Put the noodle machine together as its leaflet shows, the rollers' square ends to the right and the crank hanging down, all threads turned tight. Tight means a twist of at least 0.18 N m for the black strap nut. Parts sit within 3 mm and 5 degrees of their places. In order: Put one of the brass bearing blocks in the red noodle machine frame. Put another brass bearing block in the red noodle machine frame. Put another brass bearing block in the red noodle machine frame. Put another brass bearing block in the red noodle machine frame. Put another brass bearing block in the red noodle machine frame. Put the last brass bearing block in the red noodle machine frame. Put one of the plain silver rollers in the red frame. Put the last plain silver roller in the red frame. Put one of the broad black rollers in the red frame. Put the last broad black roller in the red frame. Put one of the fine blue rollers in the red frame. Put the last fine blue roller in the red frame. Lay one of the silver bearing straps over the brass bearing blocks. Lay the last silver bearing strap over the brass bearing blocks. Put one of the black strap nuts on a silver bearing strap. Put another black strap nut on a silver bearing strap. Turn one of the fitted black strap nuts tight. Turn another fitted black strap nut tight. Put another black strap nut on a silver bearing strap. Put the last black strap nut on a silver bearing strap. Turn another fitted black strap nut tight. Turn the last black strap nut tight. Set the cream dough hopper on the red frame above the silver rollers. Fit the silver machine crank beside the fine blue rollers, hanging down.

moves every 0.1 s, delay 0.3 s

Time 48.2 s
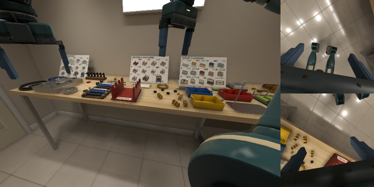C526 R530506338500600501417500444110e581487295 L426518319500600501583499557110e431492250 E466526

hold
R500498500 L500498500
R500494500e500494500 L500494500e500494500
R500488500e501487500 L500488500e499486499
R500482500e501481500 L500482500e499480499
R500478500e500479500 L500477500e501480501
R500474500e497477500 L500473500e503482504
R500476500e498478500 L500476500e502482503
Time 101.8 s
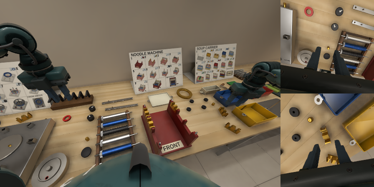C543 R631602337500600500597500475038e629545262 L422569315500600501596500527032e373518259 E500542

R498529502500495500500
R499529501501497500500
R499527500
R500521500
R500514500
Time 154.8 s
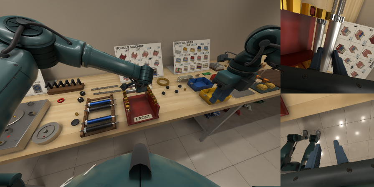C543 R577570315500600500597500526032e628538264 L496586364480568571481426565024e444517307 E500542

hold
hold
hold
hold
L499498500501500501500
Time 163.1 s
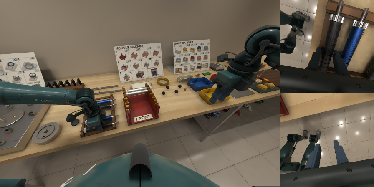C543 R578570315500600500597500526032e628538264 L447618313500600499471501596025e385533284 E500542

L500480500
L500467500e497483493
L500457501
L501459500
L501467500
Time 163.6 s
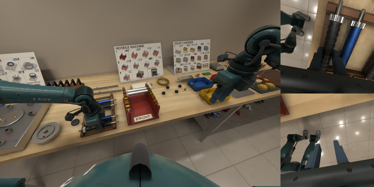C543 R578570315500600500597500526032e628538264 L447615313500600499471501596024e384532283 E500542

L500476500
L500484500
L500492500
hold
hold
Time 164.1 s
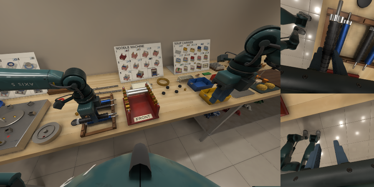C543 R578570315500600500597500526032e628538264 L447596313500600499471501596024e382524279 E500542

hold
L502489501501499501500
L505481504502499501500
L513480510506500502500
L522485517510501503500e521484517
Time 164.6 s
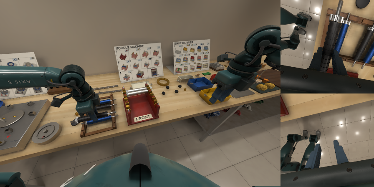C543 R578570315500600500597500526032e628538264 L447594313500600499471501596024e382524279 E500542

L531491525514501504500e530483525
L537496529516500505500e538485530
L540498531518500505500e544489531
L542498532519500505500e548490529
L542497532519500505500e552491526
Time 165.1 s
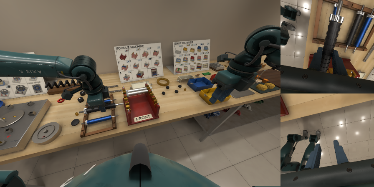C543 R578570315500600500597500526032e628538264 L460587323494598520472479594024e395516289 E500542

L543496533519501506500e554494523
L543496533519501506500e555498519
L542496532519500505500e555501515
L539496530518500505500e552504511
L535497527517501505500e548505507
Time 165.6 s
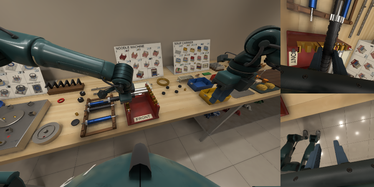C543 R578570315500600500597500526032e628538264 L481586340485586549476449582024e417512301 E500542

L528501521514501504500e539507504
L521505516510500503500
L512508509506500501500
L504509504
L500506501501500501500
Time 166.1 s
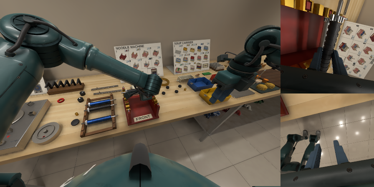C543 R577570315500600500597500526032e628538264 L499586354479567571481426564024e444514306 E500542

hold
hold
hold
hold
L498500499501500500500
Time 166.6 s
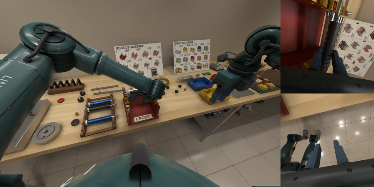C543 R577570315500600500597500526032e628538264 L501590356478564573482423562024e449518307 E500542

L496501498
L495501498
L495502499
L497503499
L499504499
L500504499
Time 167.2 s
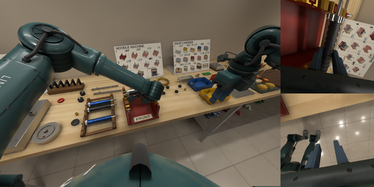C543 R578570315500600500597500526032e628538264 L499591355478564574482423561024e448518307 E500542

L500504499
L501504499
L501504500
L500504500
L500504499
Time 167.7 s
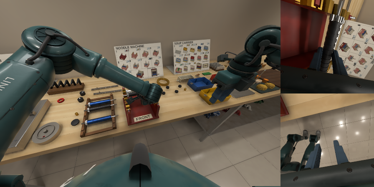C543 R578570315500600500597500526032e628538264 L499593355478564574482423561024e448520308 E500542

L500504499
L500504500
L500504500
L500504500501500500500
L500504499
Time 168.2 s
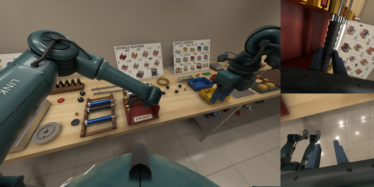C543 R578570315500600500597500526032e628538264 L499597355478564574482423561024e449522308 E500542

L500504499
L500504500
L500503500
hold
hold
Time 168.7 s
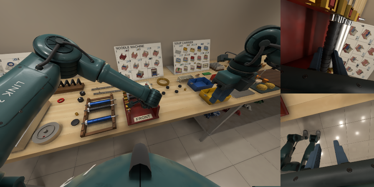C543 R578570315500600500597500526032e628538264 L499600355478563574482423561024e449524309 E500542

L500499500500500500500
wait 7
L500499499500500500510
L500500500500500500506
hold
hold
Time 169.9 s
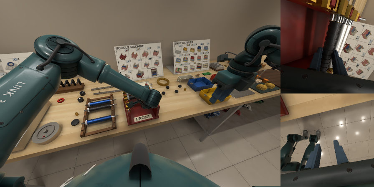C543 R578570315500600500597500526032e628538264 L499600355478563574482422561024e449524309 E500542

hold
L501497495
L503492487
L505484484
L504479485499500500500
